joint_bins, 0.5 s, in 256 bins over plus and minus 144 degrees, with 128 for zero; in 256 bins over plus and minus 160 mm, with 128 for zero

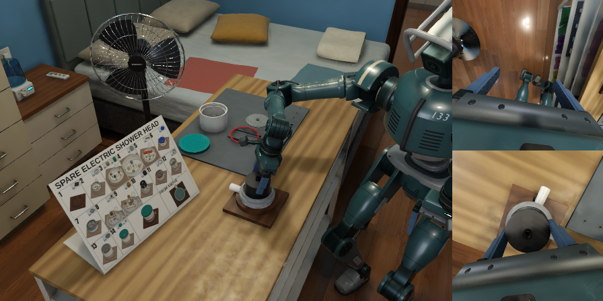R joints 75 44 -69 96 -114 98 77, 532 -246 903, 22 -12 -97, -51 -86 -1, 81. L joints 135 52 -123 102 -64 90 -125, 436 276 1037, 1 0 -100, 22 -98 0, 110. Torso joints 325. Base. Camera 1212 490 1802, -47 -63 -61, -80 60 0

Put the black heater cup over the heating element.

128 128 128 128 128 128 128 222 128 128 128 128 128 128 128 255 128 128 128 128
